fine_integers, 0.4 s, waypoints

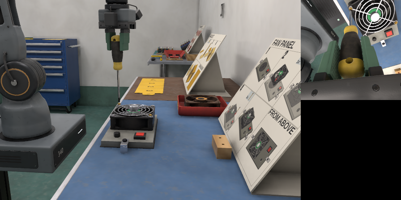R 336 54 238, 0 0 -100, 96 -29 0, 31. Base. Camera 503 -768 288, -8 97 -25, 100 9 1
33608,5428,23751,25239,18699,-34,3130,0,0,0

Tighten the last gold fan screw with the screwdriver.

33434,5438,23811,22974,21314,42,2180,0,2,1
